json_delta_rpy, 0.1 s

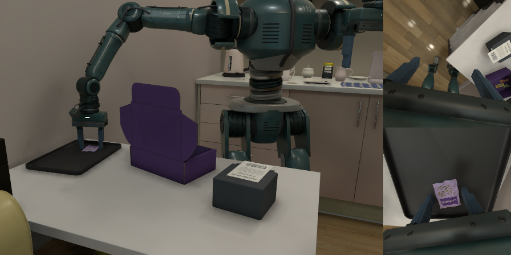R 94 -679 17, 2 -2 -100, -19 -98 1, 58. L 498 46 331, 0 0 -100, 0 -100 0, 110. Base. Camera 1220 -486 377, -96 14 -26, 14 99 1

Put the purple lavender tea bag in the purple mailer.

{"right": {"grip": 0.19}}
